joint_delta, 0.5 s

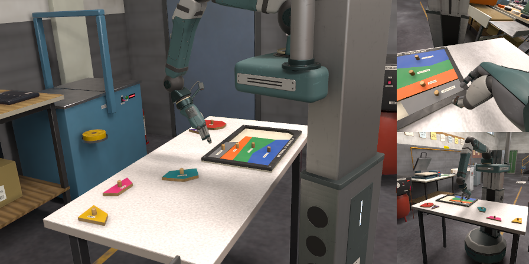R joints -9 67 94 51 -129, 423 22 882, -3 -48 -88, -84 49 -24, 18, tips 16 24 125, 15 69 125, 7 45 73. Torso joints 830. Base. Camera -569 985 1369, 70 -64 -32, -69 -72 -5

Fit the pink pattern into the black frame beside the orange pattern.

R390443559316923499t500500500i500499500m500499501 B500500500
